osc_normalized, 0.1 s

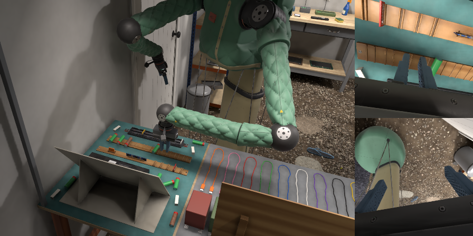R 227 -394 87, -29 0 -96, -19 -98 6, 110. L 572 218 62, 0 0 -100, 63 -77 0, 18. Base. Camera 1153 1152 1004, -47 -68 -57, -84 53 6

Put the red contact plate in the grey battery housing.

[0.000, 0.000, 0.000, 0.000, 0.000, 0.000, -1.00, -0.007, 0.136, 0.000, 0.000, 0.000, 0.000, 0.68, 0.000, 0.000, 0.000]
